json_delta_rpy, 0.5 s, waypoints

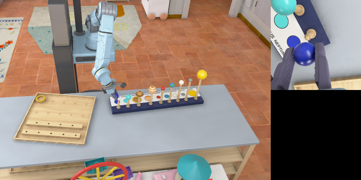R 145 -518 122, 41 -9 -91, -20 -98 1, 31. Camera 27 -1695 1199, 15 75 -65, 99 -15 5

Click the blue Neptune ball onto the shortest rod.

{"arm": {"position": {"x": 16.3, "y": -2.4, "z": -17.2}, "grip": 0.01}}
